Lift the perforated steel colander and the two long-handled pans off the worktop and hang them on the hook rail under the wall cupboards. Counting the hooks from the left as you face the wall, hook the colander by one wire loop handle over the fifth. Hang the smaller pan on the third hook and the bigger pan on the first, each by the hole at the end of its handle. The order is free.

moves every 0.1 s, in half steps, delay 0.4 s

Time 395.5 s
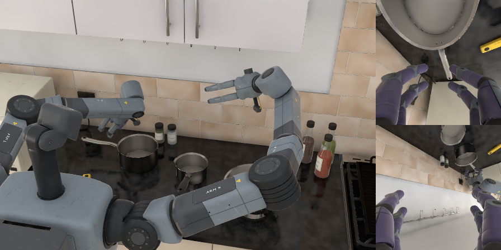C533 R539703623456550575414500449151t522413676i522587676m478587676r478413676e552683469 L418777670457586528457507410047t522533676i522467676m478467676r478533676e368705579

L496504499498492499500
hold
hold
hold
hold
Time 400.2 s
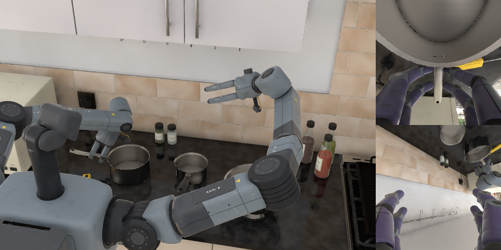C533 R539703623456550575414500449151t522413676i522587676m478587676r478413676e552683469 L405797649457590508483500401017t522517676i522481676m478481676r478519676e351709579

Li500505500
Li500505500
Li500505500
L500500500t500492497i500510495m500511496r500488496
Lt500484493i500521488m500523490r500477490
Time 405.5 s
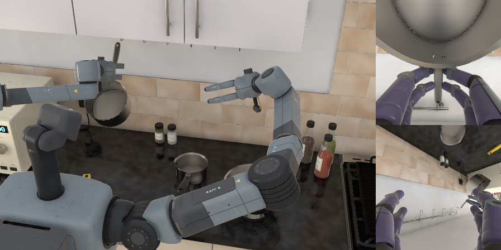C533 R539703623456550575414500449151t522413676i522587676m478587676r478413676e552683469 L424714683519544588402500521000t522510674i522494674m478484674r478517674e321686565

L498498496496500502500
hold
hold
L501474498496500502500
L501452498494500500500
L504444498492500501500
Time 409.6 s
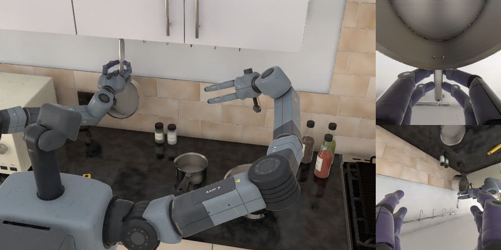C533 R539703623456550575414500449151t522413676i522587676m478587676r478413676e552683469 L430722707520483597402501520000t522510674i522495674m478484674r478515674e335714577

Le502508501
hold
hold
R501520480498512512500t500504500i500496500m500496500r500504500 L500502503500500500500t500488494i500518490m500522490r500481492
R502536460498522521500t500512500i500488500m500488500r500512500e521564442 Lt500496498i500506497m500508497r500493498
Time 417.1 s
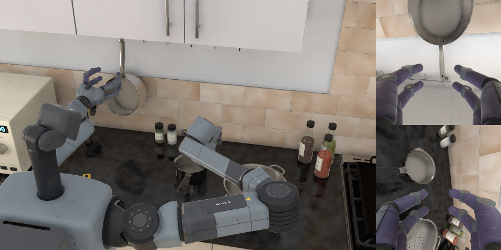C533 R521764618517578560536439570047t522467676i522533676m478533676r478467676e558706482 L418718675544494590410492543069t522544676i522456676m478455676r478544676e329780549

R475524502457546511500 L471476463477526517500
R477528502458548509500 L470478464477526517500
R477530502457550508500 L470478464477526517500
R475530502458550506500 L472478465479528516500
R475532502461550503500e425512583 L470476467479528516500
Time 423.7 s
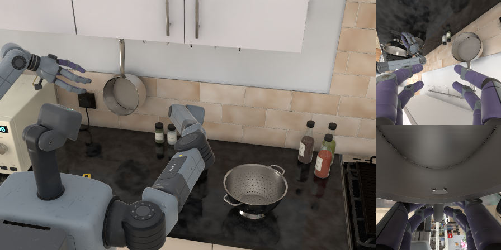C533 R498801612487577438598500480000t522492673i522508673m478520675r478480674e505720549 L400706647576555534459500591069t522544676i522456676m478455676r478544676e297735554

R493410505518482507500
R492406506524472512500e543430465
R491406508528466513500e541430461
R488410508528464513500e535440462
R484418510529460512500t500512494i500481490m500468485e531452466
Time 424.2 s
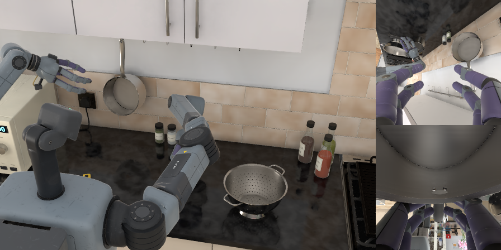C533 R498786613489580440599503485000t522492673i522508673m478520675r478481674e512709545 L400706647576555534459500591069t522544676i522456676m478455676r478544676e297735554

R482428511528458508500e523458470
R481438510525458505500e516464475
R480446512526458504500e517470477
R478450513526458501500e515472476
R477454512524458499500e512474479
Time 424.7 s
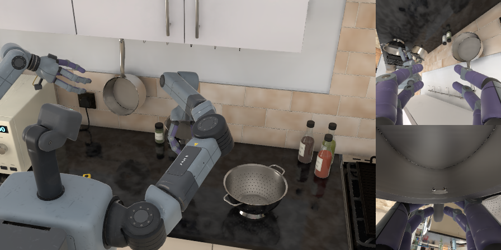C533 R495763616496591460597514522000t522492673i522508673m478520675r478481674e521694536 L400706647576555534459500591069t522544676i522456676m478455676r478544676e297735554

R478456510524458499500e514476478
R478458513525456498500
R477462512525456498500
R477462512525456498500
R480462512524456497500
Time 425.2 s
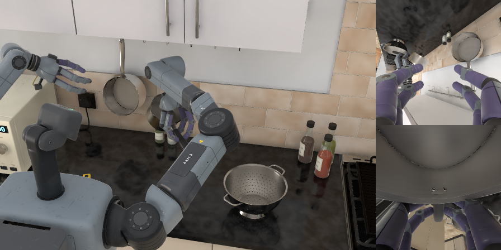C533 R490749620508598481579505561000t522492673i522508673m478520675r478481674e524686531 L400706647576555534459500591069t522544676i522456676m478455676r478544676e297735554

R478462513522456495500t500511495i500482491m500468484
R480466514521458494500e511486481
R480468517519458493500
R482466519521458491500
R483470520520460488500
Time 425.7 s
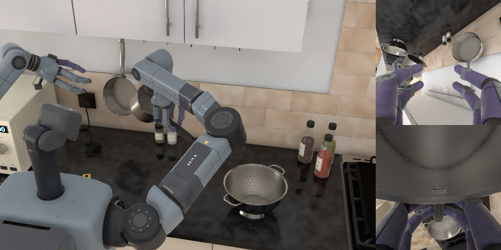C533 R484739625515599508546486588000t522492673i522508673m478520675r478481674e528684525 L400706647576555534459500591069t522544676i522456676m478455676r478544676e297735554

R483470523519460484500
R485472524518460481500
R484474525517462480500
R487474528517464477500i500483492e497490497
R488476529518464476500e495488496
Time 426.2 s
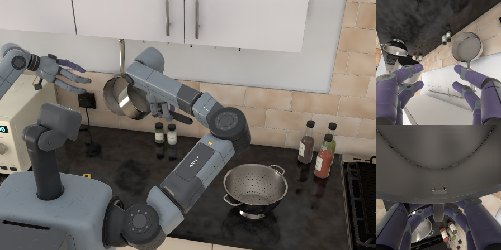C533 R479731631517593532506466594000t522491674i522508673m478520675r478480674e530682522 L400706647576555534459500591069t522544676i522456676m478455676r478544676e297735554

R488478529516464475500
R490480531516466472500
R490480533517468470500
R489482535516468469500
R492482535516466469500
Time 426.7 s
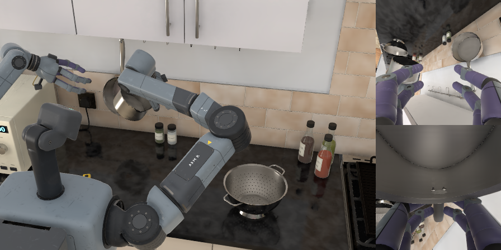C533 R475724640522581553464456582000t522491674i522508673m478520675r478481674e529680521 L400706647576555534459500591069t522544676i522456676m478455676r478544676e297735554

R493480536516468469500
R496482536516470469500e498496499
R496482539516470469500
R498482540516470469500i500484492
R501484543513474469500
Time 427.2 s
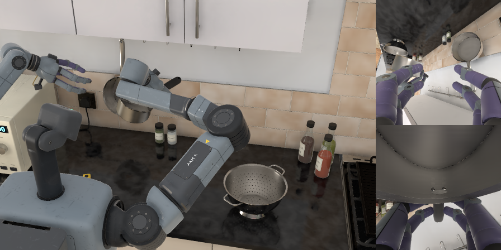C533 R472719651525564573428462558000t522491674i522508673m478520675r478480674e529680522 L400706647576555534459500591069t522544676i522456676m478455676r478544676e297735554

R505486546513478469500
R507488551512480471500
R511490552510486472500e486502517
R512492542510490479500e486498514
R508494522505494488500e492500506
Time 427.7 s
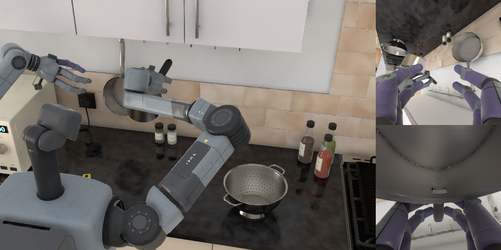C533 R472714663521545587407483532000t522491674i522508673m478520675r478480674e528681524 L400706647576555534459500591069t522544676i522456676m478455676r478544676e297735554

R502496507e497502503
hold
Ri501485492m501467483
hold
R501498498497500500500
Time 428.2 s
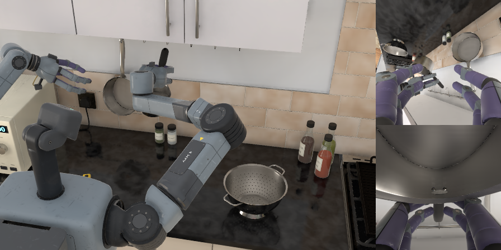C533 R473712674520533592402500521000t522491674i522508673m478520675r478480674e525682527 L400706647576555534459500591069t522544676i522456676m478455676r478544676e297735554

hold
hold
R500474497496500502500
R500452500493500502500
R499442502490500502500
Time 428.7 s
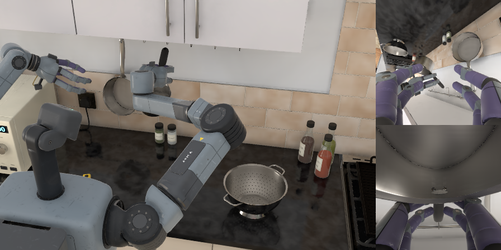C533 R474712674520534592402500521000t522492674i522508673m478520675r478480674e525682527 L400706647576555534459500591069t522544676i522456676m478455676r478544676e297735554

R499448502
R499460507494500500500i501485493m501467483r501529487
R504478514e482488506
R504490519e484492507
R506496521
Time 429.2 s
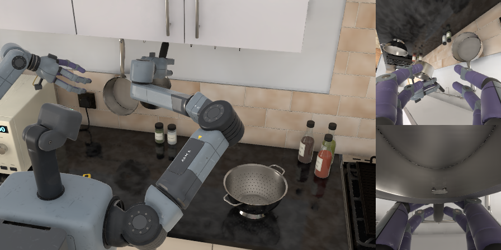C533 R474701674519538591402500521000t523492674i522508673m478520675r478480674e523677526 L400706647576555534459500591069t522544676i522456676m478455676r478544676e297735554

R504502517
R502506510
R500510503
R501514498
R501514498
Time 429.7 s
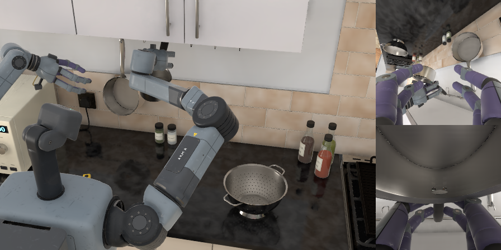C533 R475699680519539590402500521000t523492674i522508673m478520675r478480674e519677528 L400706647576555534459500591069t522544676i522456676m478455676r478544676e297735554

R500512500
R500512500
R500514500
R502514501496500502500
R503512503t499510495i501485493m501467482r501529486
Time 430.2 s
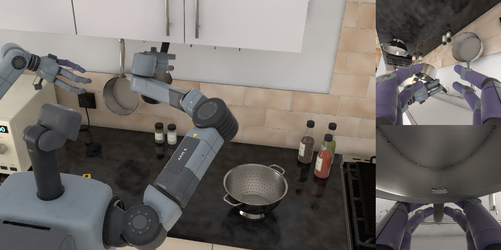C533 R475703680519539590402500521000t523492674i522508673m478520675r478480674e520678529 L400706647576555534459500591069t522544676i522456676m478455676r478544676e297735554

R502506501
hold
Ri501486494m501467483r501529487
hold
hold
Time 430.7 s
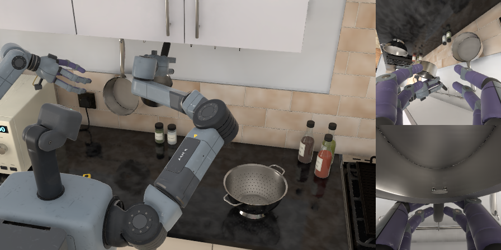C533 R475707681519540590402500521000t522491674i522508673m478520674r478481674e520680530 L400706647576555534459500591069t522544676i522456676m478455676r478544676e297735554

Ri501486493m501466482r501529487
R500498497
R500498494
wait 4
R502510507511500496500
R504522514524500494500e511528509
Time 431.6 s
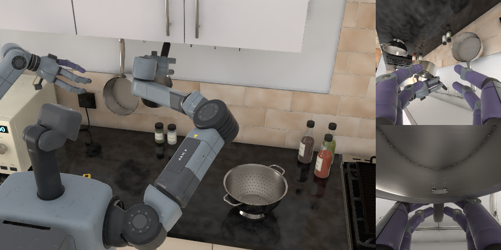C533 R475707681519540590402500521000t522491674i522508674m478520674r478481674e520680530 L400706647576555534459500591069t522544676i522456676m478455676r478544676e297735554

R506532518528500495500e510536513
R504528519528500495500
R503526518528500495500
R502522520529500493500
R503520521529498493500i501487494m501466482r501529487
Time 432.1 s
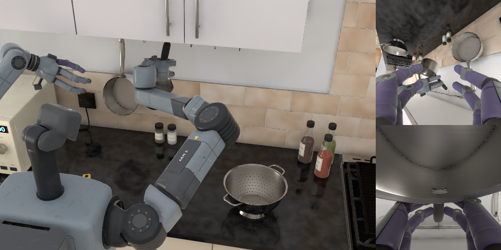C533 R476710684521525595402500521000t522492674i522508674m478520674r478481674e522685531 L400706647576555534459500591069t522544676i522456676m478455676r478544676e297735554

R506518524528498495500
R508518525528500495500e485544524
R506516524529500493500e478542526
R506514524528500492500e475544526
R506514524526500494500e470542527
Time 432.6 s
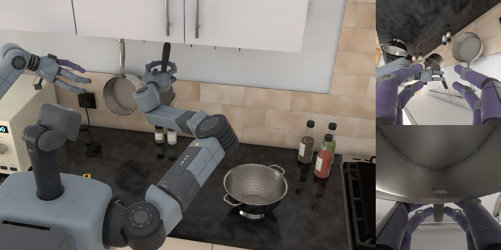C533 R477716690521497598402500521000t522492673i522508674m478520674r478481674e521699537 L400706647576555534459500591069t522544676i522456676m478455676r478544676e297735554

R505510525528498495500
R505508525528498495500
R506508526528500495500e453560528
R505506525526500494500e450564525
R504504519519500496500e453546521
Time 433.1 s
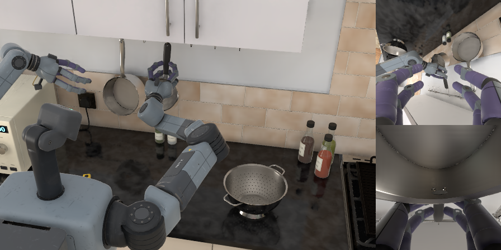C533 R478718696520472594402500521000t522492673i522508674m478520674r478481674e516708543 L400706647576555534459500591069t522544676i522456676m478455676r478544676e297735554

R504502511513500498500e464526514
Re479512506
hold
R501498498500500500500
Rt500509496i501488495m501466482r501529487
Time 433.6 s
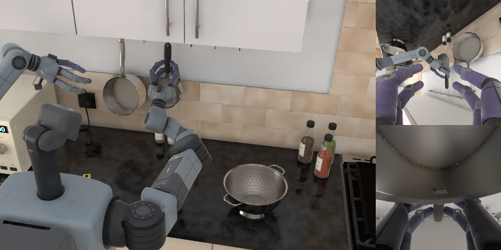C533 R480720703518448584402500521000t522492673i522507673m478520674r478481674e501724551 L400706647576555534459500591069t522544676i522456676m478455676r478544676e297735554

Ri501488495m501466482r501529487
R500500500501500498500t500507497i501491496m501473487r501523490
Rt500502499i500497499m500490497r500508498
Rt500499500i500501500m500501500r500499500
R498500499t500498500i500502500m500502500r500498500
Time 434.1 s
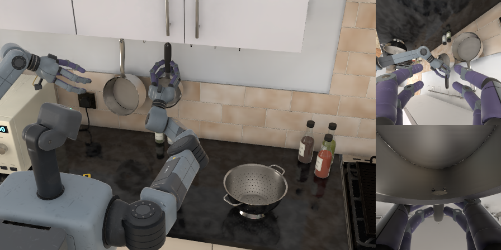C533 R480720703518448583402500521000t522492673i522507674m478520674r478481674e500724551 L400706647576555534459500591069t522544676i522456676m478455676r478544676e297735554

Rt500497500i500503500m500503500r500497500
Rt500496500i500504500m500503500r500497500
Rt500483501i500520501m500513501r500486501
Rt500481502i500523502m500514501r500485502
Rt500484501i500518501m500509500r500489501
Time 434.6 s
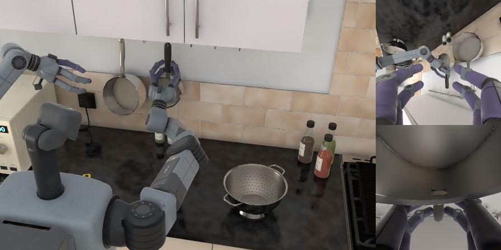C533 R480720703518447583402500521002t522489674i522510674m478523675r478478674e500725551 L400706647576555534459500591069t522544676i522456676m478455676r478544676e297735554

Rm500501501r500498501
R500500494t500497500i500503500m500498500r500503500
R493500465
R487500434
R489498420500500503500e569470472
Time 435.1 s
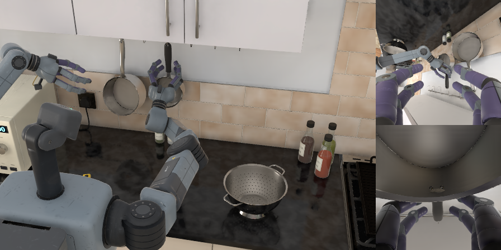C533 R480720703518447583402500521045t522468675i522532675m478535676r478464676e500725551 L400706647576555534459500591069t522544676i522456676m478455676r478544676e297735554

R495500420499500504500e564472468
R512504424494500510500e566482462
R531510429490502518500e571488453 Le498496499
R549516429485502524500e572488446
R559522430480502530500e574494437
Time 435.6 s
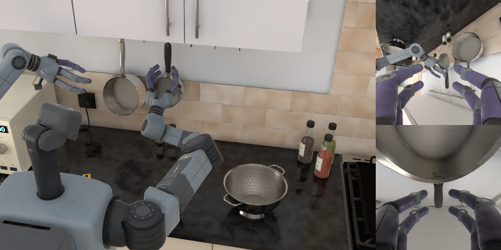C533 R477720687518449584402499521046t522467675i522533675m478533676r478467676e515719544 L400706646576555534459500591069t522544676i522456676m478455676r478544676e297735554

R567514431480502533500e571490432
R567520431480502533500
R565518432479502532500
R565520432479502532500
R565520429480504530500e555496413
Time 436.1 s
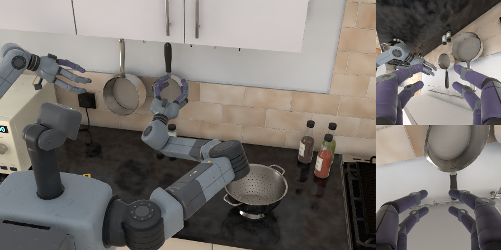C533 R491725668529469591405479524046t522467675i522533675m478533676r478467676e536715528 L400706647576555534459500591069t522544676i522456676m478455676r478544676e297735554

R565522426480502530500e549494408
R563520422480502530500
R561522418480504530500
R558524413480502530500
R556522412480502530500
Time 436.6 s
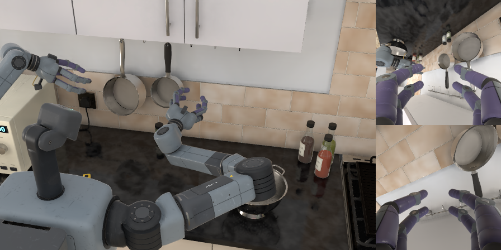C533 R509732649535498593415458531046t522467675i522533675m478533676r478467676e552715505 L400706647577555534459500591069t522544676i522456676m478455676r478544676e297735554

R558524410478502529500
R559524411478502529500
R559526411478502529500
R558524410478502529500
R558524410478502529500e480526391
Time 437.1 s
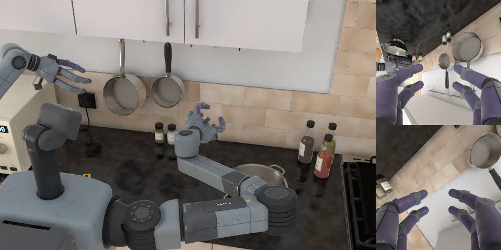C533 R525739624533526591429443542046t522467675i522533675m478533676r478467676e560718474 L400706647577555534459500591069t522544676i522456676m478455676r478544676e297735554

R558526410480502530500e473532399
R559526411480502530500e468530405
R559526411478502529500e466524416
R559526411477502527500e466524429
R559528411478502529500
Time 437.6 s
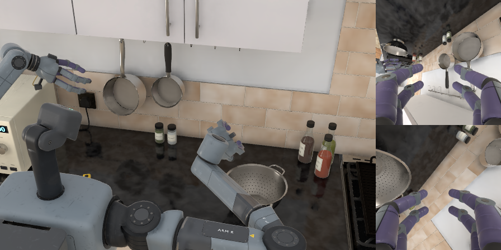C533 R541747599524551583447435555046t522467675i522533675m478533676r478467676e556724442 L400706647576555534459500591069t522544676i522456676m478455676r478544676e297735554

R561526413478502529500
R562528411477502527500
R561528413478502529500e476520472
R558528416478502529500e481522479
R550532432479500524500
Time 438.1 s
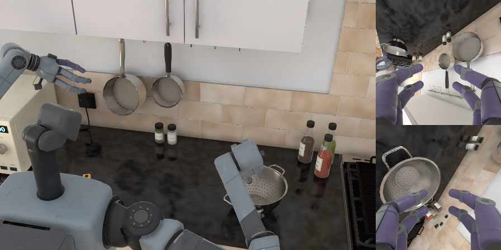C533 R556755574509569572466435568046t522467675i522533675m478533676r478467676e546731421 L400706647576555534459500591069t522544676i522456676m478455676r478544676e297735554

R540540450483500520500
R526550475488500514500
R514554493492500506500
R504556508
R500554516e506500508
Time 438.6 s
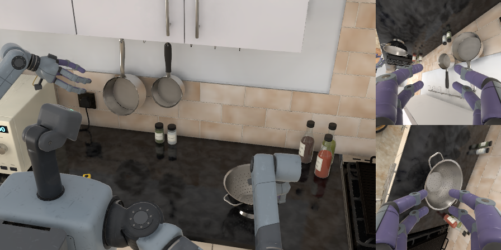C533 R569764554491580559481441578046t522467675i522533675m478533676r478467676e541735415 L400706647576555534459500591069t522544676i522456676m478455676r478544676e297735554

R498534512500502500500
R498514506
R499504502
hold
hold
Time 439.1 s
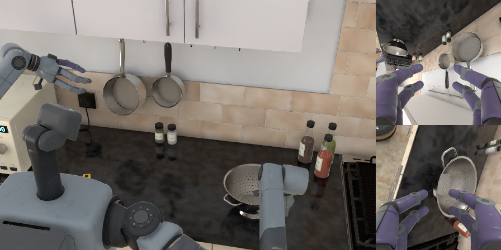C533 R570778555488582556484443580046t522467675i522533675m478533676r478467676e542734416 L400706647576555534459500591069t522544676i522456676m478455676r478544676e297735554

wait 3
R500500500
hold
hold
R498518512i500499500m500499500r500501500
R495534522t500506499i500491498m500491498r500509498
R495536522t500502500i500498500m500497500r500503500
R496530520t500505500i500493499m500493499r500507499
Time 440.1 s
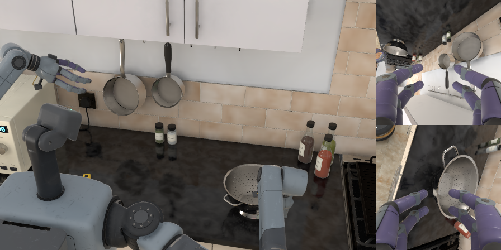C533 R570778556489582556484443580046t522467675i522533675m478533676r478467676e542733416 L400706647576555534459500591069t522544676i522456676m478455676r478544676e297735554

R496526517t500511497i500484496m500484496r500517495
R497522516t500501500i500498500m500498500r500502500
R497514510t500497501i500505502m500505502r500495502
R499508504
hold
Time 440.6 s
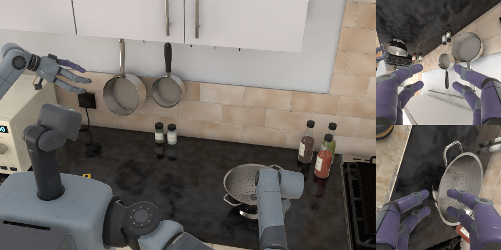C533 R569786560488582556484443580038t522471675i522528675m478528675r478472675e545732419 L400706647576555534459500591069t522544676i522456676m478455676r478544676e297735554

hold
hold
Rt500504500i500495500m500495500r500505500
hold
Rt500504500i500495500m500495500r500505500
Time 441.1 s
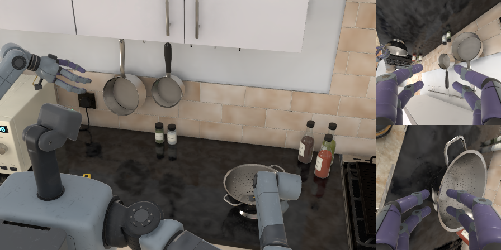C533 R569789563489582556484443580038t522471676i522528676m478528676r478472676e546731421 L400706647576555534459500591069t522544676i522456676m478455676r478544676e297735554

Rt500504500i500495500m500495500r500505500
Rt500504500i500495500m500495500r500505500
Rt500504500i500495500m500495500r500505500
Rt500504500i500495500m500495500r500505500
Rt500504500i500495500m500495500r500505500
Rt500504500i500495500m500495500r500505500
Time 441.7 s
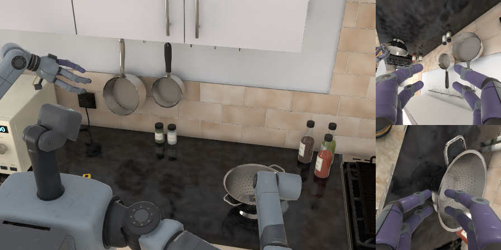C533 R569789563489582556484443580027t522476676i522523676m478523676r478477676e546731421 L400706647576555534459500591069t522544676i522456676m478455676r478544676e297735554

Rt500504500i500495500m500495500r500505500
Rt500504500i500495500m500495500r500505500
Rt500504500i500495500m500494500r500506500
Rt500504501i500495500m500494500r500501500
Rt500504501i500495500m500495500
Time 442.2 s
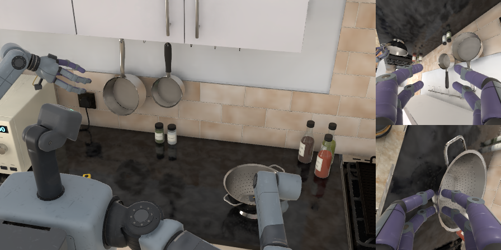C533 R569789563489582556484443580013t522483676i522515676m478515676r478485676e546731421 L400706647576555534459500591069t522544676i522456676m478455676r478544676e297735554

Rt500502500i500500499m500499499
Rt500507496i500488494m500487494r500515494
Rt500515491i500477487m500476487r500527487
Rt500521488i500469482m500468481r500533481
Rt500520490
